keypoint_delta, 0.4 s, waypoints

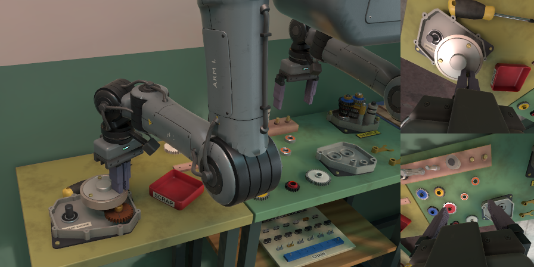R 293 526 1129, 0 100 0, 91 0 41, 94. L -145 592 791, 0 100 0, 68 0 73, 7. Base. Camera 682, 3 50 87, 100 -5 0

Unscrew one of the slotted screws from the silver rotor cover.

R500500500 L500500500479500500522500500 B500500500
